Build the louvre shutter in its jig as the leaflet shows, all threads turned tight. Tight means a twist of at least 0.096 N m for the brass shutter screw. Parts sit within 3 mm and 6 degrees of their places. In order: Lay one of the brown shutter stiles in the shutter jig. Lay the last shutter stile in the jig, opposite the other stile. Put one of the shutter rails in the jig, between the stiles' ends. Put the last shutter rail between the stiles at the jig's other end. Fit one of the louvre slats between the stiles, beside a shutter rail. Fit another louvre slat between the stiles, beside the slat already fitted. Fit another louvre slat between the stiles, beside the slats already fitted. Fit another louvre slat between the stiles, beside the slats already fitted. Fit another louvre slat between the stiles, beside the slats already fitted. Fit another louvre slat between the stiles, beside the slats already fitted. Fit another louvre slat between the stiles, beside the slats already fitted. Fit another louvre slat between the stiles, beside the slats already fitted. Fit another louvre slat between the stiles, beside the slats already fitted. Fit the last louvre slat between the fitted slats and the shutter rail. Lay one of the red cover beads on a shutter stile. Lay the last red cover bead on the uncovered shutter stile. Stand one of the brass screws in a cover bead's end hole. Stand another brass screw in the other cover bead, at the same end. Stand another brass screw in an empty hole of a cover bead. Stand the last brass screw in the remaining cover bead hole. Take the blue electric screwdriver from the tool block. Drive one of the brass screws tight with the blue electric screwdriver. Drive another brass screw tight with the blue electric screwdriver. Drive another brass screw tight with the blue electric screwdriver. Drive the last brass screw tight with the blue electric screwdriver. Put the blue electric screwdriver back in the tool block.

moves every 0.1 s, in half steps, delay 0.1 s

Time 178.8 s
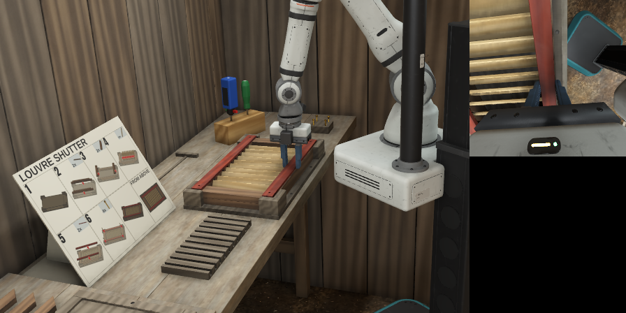C522 R526686680501600503593501464029e555539674

hold
R506506497
hold
hold
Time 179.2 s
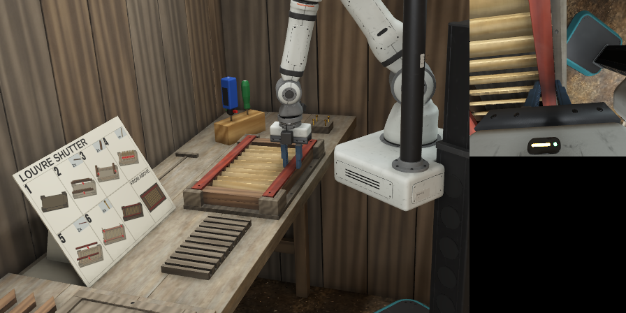C522 R526686679501600503593500464029e555539673

R503502500
R504500502
R503500503
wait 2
R501500501501500499516
hold
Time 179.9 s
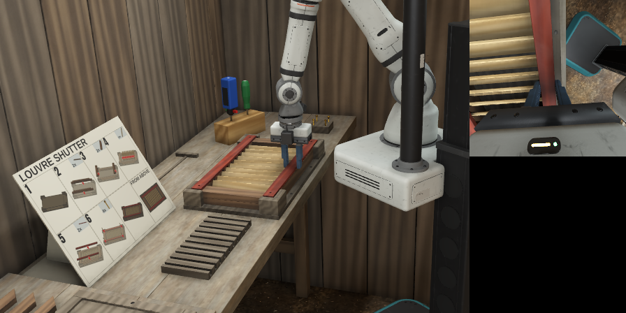C522 R527686679501600503593500464029e555539674

hold
hold
hold
hold
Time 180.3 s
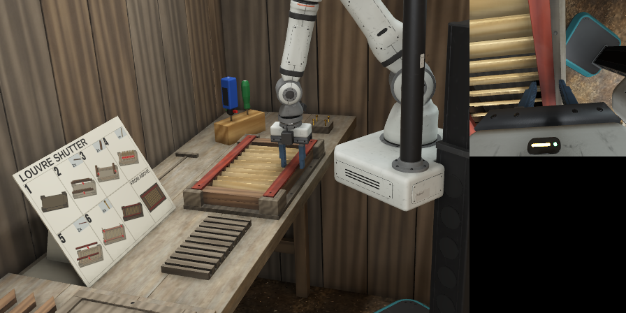C522 R527686680502600504593500463045e555539673

hold
hold
R501472504
R504448513500502500477
R516446540500508503500
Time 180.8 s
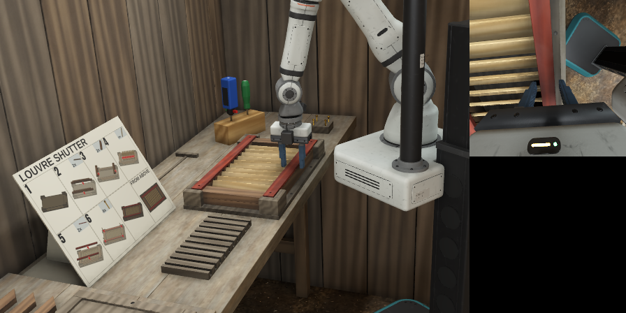C522 R527685680502600504593500464045e556538673

R527466571499512501500
R533486596500516500500
R536496604500518500500
R538502607500518500500
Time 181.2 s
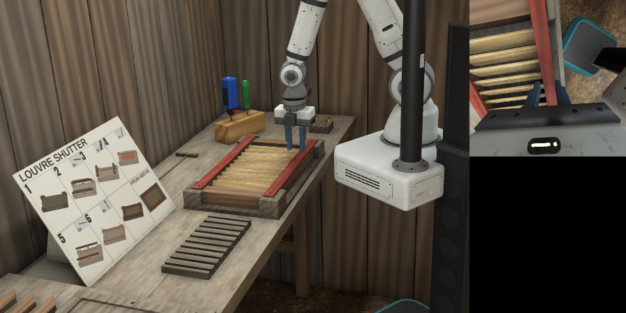C522 R531677693501600503590500457025e567533679

R538504610500518500500
R538506610500518500500
R538506607500520500500
R538504607500518500500
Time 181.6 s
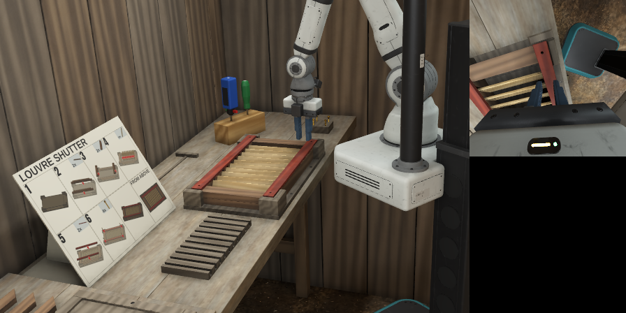C522 R539677715501600502584500445022e571534691

R538504610500518500500
R538504610500518500500
R538504610500518500500
R540506608500518500500
